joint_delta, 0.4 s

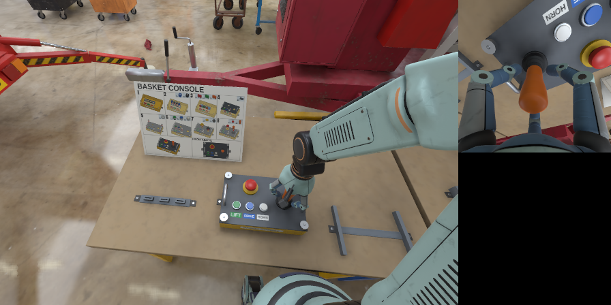R joints -11 9 138 -4 28 -16, 303 53 119, -1 -2 -100, 86 50 -2, 45, tips 0 -32 146, 26 15 146, -25 15 146. Torso joints 309. Base. Camera 41 217 701, 57 5 -82, 10 -100 0

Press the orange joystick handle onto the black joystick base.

R499459491506549494507t500496501i505503501m494503501 B500500500
